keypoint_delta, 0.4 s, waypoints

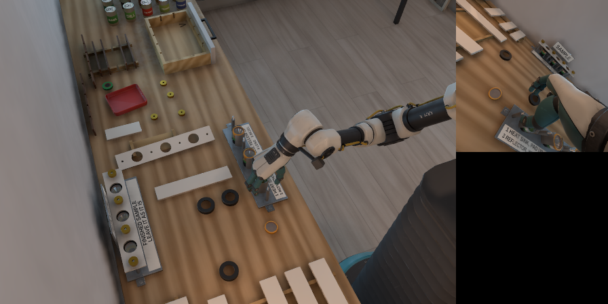R 111 1042 657, -2 100 -1, -90 -2 -44, 58, tips 15 10 124, 24 83 125, 6 84 125, -10 41 66, -21 39 60. Base. Camera 1158, 0 80 60, 100 0 0

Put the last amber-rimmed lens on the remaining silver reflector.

R519542424502499506499499493t500500500i500500500m500500500l501499499 B500500500
